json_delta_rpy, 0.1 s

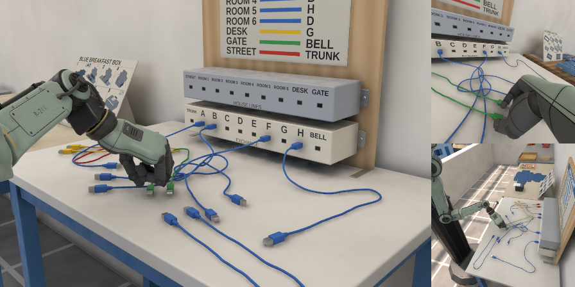R 435 219 32, 23 31 -92, 81 -59 1, 15, tips 20 32 149, 20 80 150, 8 52 90, -13 48 80. Base. Camera 50 -609 366, 53 80 -27, 83 -56 -2

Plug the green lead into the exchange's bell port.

{"arm": {"position": {"x": 0.2, "y": 0.6, "z": -5.1}}}
